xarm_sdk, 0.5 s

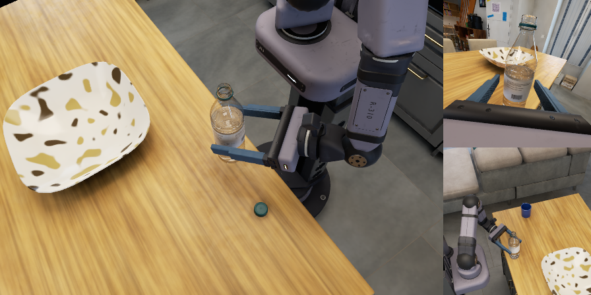R 352 106 107, 57 -78 -25, -81 -59 0, 96. Camera 524 436 706, -20 -44 -88, -84 54 -8
arm.set_servo_cartesian([351.7, 106.1, 107.5, -179.7, -75.7, -54.2])
arm.set_gripper_position(640)

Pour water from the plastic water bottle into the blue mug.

arm.set_servo_cartesian([361.8, 90.7, 102.4, -179.8, -75.7, -54.1])
arm.set_gripper_position(620)
